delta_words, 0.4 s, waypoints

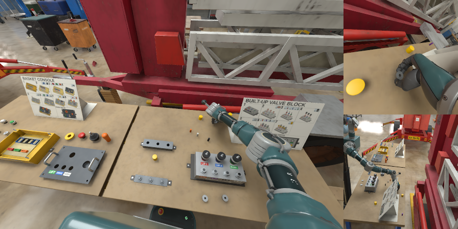R 324 682 519, -1 100 1, 87 0 49, 20, tips 15 28 124, 24 62 126, 7 63 126, -10 40 59, -21 40 53. Base. Camera 698, 0 76 65, 100 0 0

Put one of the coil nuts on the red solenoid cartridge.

R left 19 up 41 near 39 ccw 19 close 14t501514497i499493498m500492497r500501499l500501498 B500501500
